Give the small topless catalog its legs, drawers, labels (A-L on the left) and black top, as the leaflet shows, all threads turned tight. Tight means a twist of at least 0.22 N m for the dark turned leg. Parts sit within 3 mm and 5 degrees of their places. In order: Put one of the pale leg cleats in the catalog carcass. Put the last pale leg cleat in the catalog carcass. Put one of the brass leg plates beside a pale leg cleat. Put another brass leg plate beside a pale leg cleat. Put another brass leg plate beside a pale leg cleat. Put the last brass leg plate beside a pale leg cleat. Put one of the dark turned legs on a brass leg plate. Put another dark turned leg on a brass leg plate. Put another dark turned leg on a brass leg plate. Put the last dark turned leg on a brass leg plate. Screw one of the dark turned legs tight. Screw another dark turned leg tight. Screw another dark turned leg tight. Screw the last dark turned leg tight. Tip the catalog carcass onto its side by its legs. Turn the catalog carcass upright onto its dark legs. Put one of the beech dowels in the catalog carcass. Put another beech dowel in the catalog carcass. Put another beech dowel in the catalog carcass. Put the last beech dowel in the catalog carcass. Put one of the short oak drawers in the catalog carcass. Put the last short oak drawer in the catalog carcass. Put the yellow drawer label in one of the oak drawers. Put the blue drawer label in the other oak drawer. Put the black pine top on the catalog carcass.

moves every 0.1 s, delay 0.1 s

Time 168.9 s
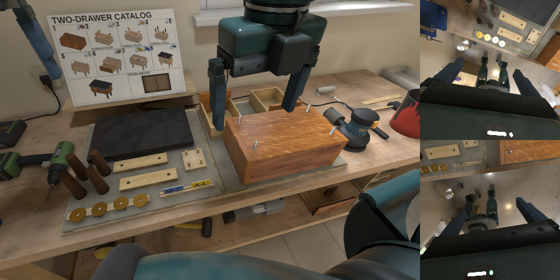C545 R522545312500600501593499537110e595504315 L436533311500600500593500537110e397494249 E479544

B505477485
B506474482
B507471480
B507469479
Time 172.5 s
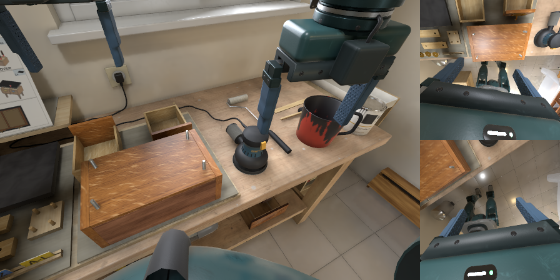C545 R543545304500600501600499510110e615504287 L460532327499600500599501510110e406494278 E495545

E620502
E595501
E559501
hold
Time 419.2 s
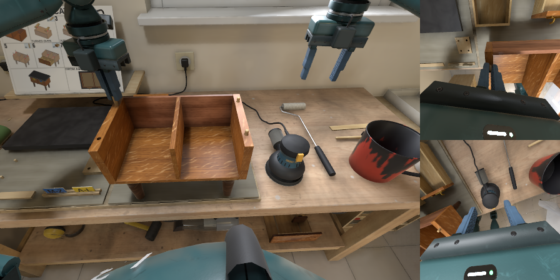C546 R572559367499600502599501487060e596522297 L447566353501600499598499479007e397527300 E508545

hold
hold
hold
L500503500
L500506500
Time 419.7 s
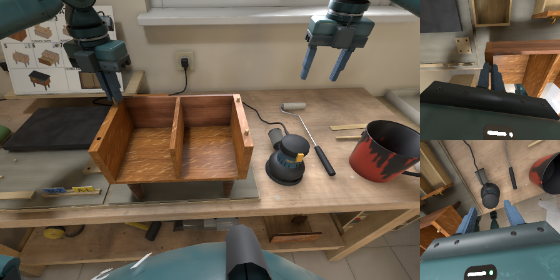C546 R572559367499600502599501487060e595522297 L447567353501600499598499479007e396527300 E508545

L500506500
L500504500
hold
hold
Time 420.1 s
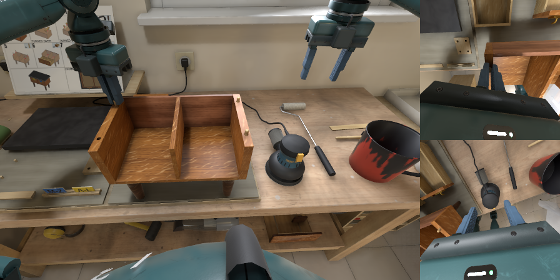C546 R572559367499600502599501487060e595522297 L447569353501600499598499479007e396528299 E508545

hold
L500500500500500500513
hold
hold
hold
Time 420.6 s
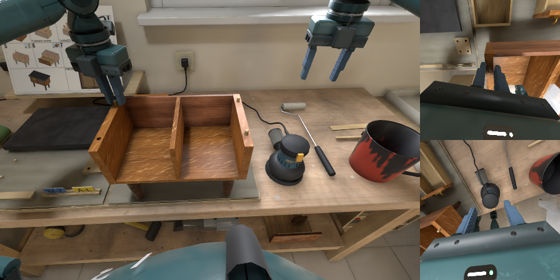C546 R572559367499600502599501487060e595522297 L447569353501600499598499479020e396528299 E508545

L500495501
L500487501
L498478500
L495471500500500500503
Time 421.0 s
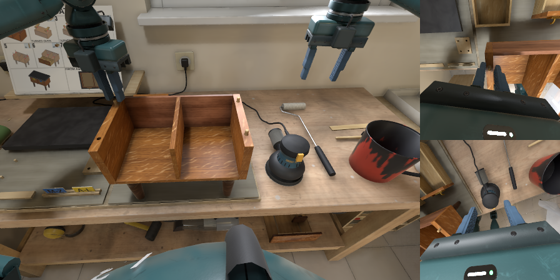C546 R572559367499600501599501487060e595522297 L447565353501600499598499478020e396527300 E508545

L489476501
L483491502
L477510503
L472526503e486509488
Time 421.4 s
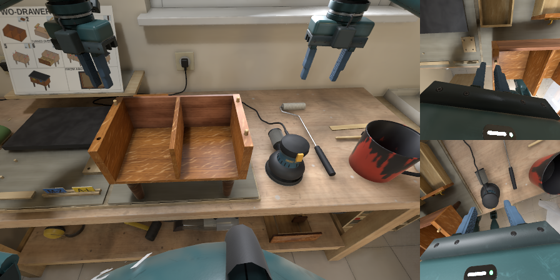C546 R572559367499600502599501487060e595522297 L442558354501600500598499479020e396525299 E508545

L470537504e483512484
L470543504
L470545504501500500500
L470546504
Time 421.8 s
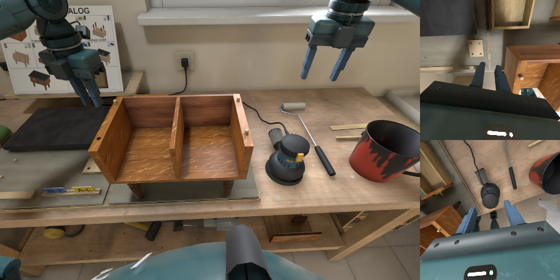C546 R572559367499600502599501487060e595522297 L429574355501600499598499479023e390530293 E508545

L470546503
L470546503
L472547503
L475549503
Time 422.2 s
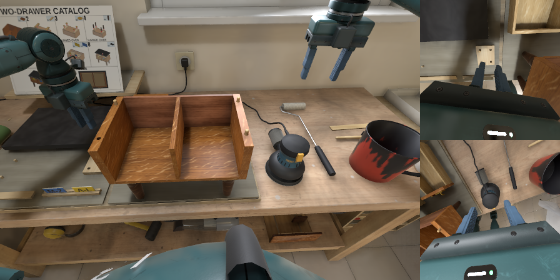C546 R572559367499600502599501487060e595522297 L418591356501600500598499479023e385537288 E508545

L481547503e499510498
L488541502501500500500e501508501
L494530501
L498517500
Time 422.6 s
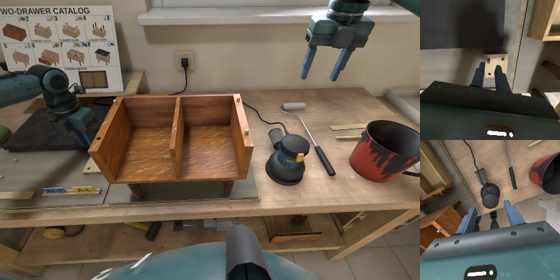C546 R572559367499600502599501487060e596522297 L410611357501600500598499479023e385542287 E508545

L500507500
L500503500
hold
hold
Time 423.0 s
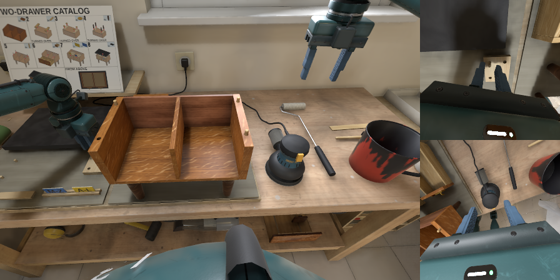C546 R572559367499600502599501487060e595522297 L409616357501600501598499479023e385543288 E508545

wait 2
L500507500
L500513500
L500514500
L500511500
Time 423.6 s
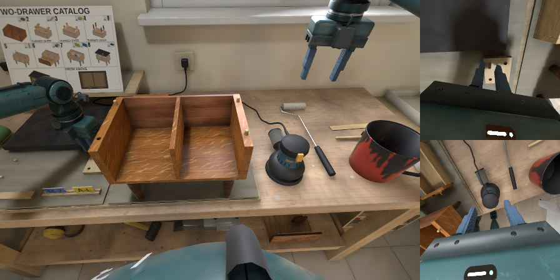C546 R572559367499600502599501487060e595522297 L409618357501600501598499479023e386544288 E508545

hold
L500502500
hold
L500500500500500500477
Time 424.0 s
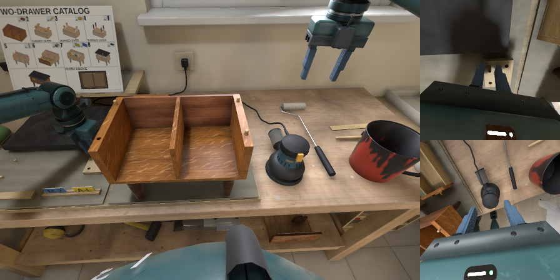C546 R572559367499600502599501487060e595522297 L409622357501600501598499479023e386545288 E508545

L500500500
hold
hold
hold
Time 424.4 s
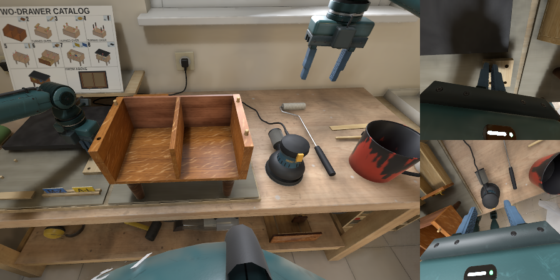C546 R572559367499600502599501487060e595522297 L409622357501600501598499479007e386545288 E508545

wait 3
L500493500
L501483500
L503470498
L507460494
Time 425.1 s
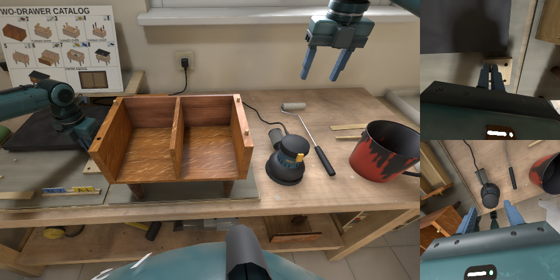C546 R572559367499600501599501487060e596522297 L409620357501600501598499479007e386544288 E508545

L512456489
L518456484
Re500501500 L522458480499500500500e495486493
L524460478
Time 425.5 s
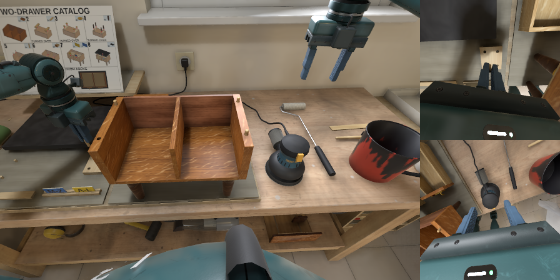C546 R572559367499600501599501487060e595522297 L413603354501600501598500479007e383540284 E508545

L526462478499500500500
L527463477
L527463477499500500500
L526462477
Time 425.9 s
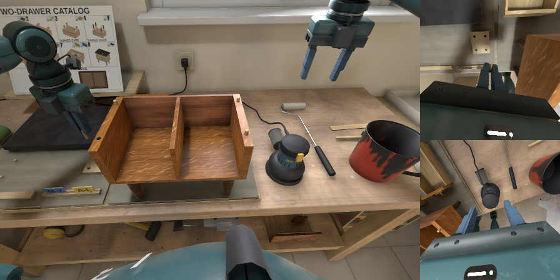C546 R572559367499600501599501487060e595522297 L423586345500600501598500479007e381535282 E508545

L526462477499500500500
L527463477
L527463477
L526465477499500500500e508482508
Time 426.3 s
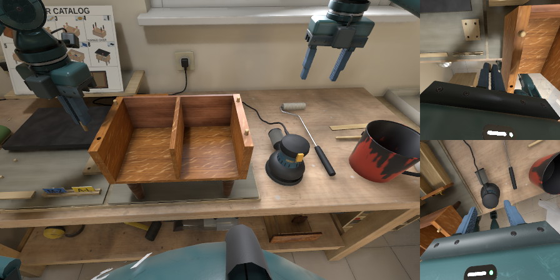C546 R572559367499600501599501487060e595522297 L436568334500600501598500479007e383531284 E508545

L525474478e508484508
L522486481
L515502488
L508514493
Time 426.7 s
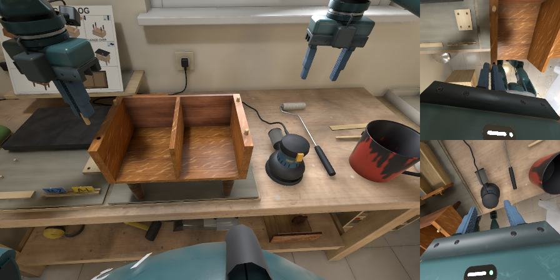C546 R572559367499600502599501487060e595522297 L446556325500600500598500479007e386525287 E508545

L503515497
L501510499
hold
L500502501
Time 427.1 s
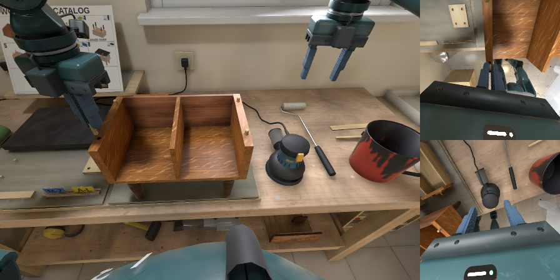C546 R572559367499600502599501487060e595522297 L449561323500600499598500479007e386527287 E508545

hold
hold
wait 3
L499502500
L499503500499500501500
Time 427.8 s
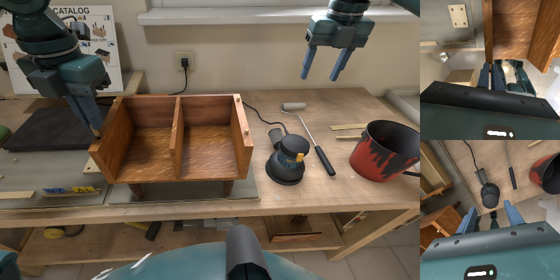C546 R572559367499600501599501487060e595522297 L449562323500600500598500479007e386527287 E508545

L500504500
L500505500
L500506500
L500506499
